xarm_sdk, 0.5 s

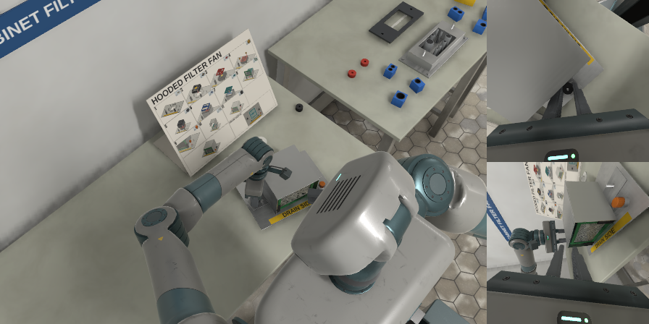R 298 -314 121, 84 51 -19, -26 7 -96, 21. L 444 -233 22, 0 0 -100, -58 81 0, 25. Camera 16 247 1273, 37 -37 -85, -72 -70 -1
right.set_servo_cartesian([297.9, -313.7, 120.7, -100.9, 11.0, -61.0])
right.set_gripper_position(138)
left.set_servo_cartesian([443.9, -233.1, 22.3, -180.0, -0.1, -144.4])
left.set_gripper_position(163)

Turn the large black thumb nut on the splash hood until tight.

right.set_servo_cartesian([297.4, -313.3, 121.0, -100.9, 11.0, -61.0])
left.set_servo_cartesian([442.9, -232.4, 22.2, -180.2, -0.1, -90.8])
left.set_gripper_position(263)
